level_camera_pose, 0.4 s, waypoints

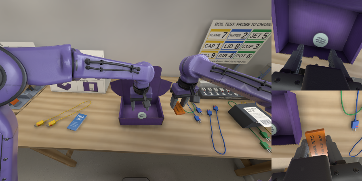R 208 386 314, 1 100 -1, 99 -1 15, 43. L 23 411 316, 0 100 1, 100 0 0, 61. Base. Head 0 43. Camera 523, 0 68 73, 100 0 0
R552597329501600499599499515043 L506603329500600501600500500061 B500500500 E500500

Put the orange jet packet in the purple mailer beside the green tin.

R525602338500600500600500501034 L477597327500600499600500491071
